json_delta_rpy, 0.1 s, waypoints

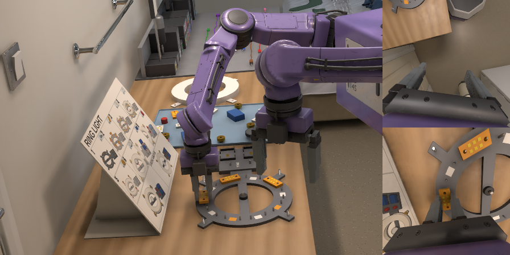R 548 -77 30, 0 0 -100, -96 28 0, 23. L 472 328 281, 0 0 -100, -72 69 0, 94. Base. Camera 855 1316 868, -19 -89 -41, -96 26 -12

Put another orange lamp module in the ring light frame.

{"right": {"position": {"x": 0.1, "y": 0.1, "z": -7.1}, "rotation": {"roll": 0.0, "pitch": 0.0, "yaw": -0.1}, "grip": 0.19}, "left": {"position": {"x": 0.3, "y": 0.3, "z": 0.2}, "rotation": {"roll": 0.1, "pitch": 0.0, "yaw": -0.6}}, "base": {"forward": -0.1, "left": 0.0, "turn_left": 0.0}}
